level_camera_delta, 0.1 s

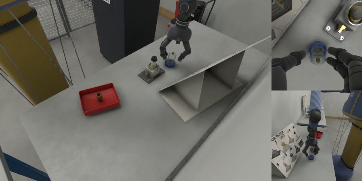R 220 526 662, 0 100 0, -95 0 30, 56, tips 0 -40 176, 15 38 178, -15 38 178. Camera 590, 3 78 62, 100 -4 0

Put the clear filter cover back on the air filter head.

R500500500500500500490t500505500i500495500m500495500
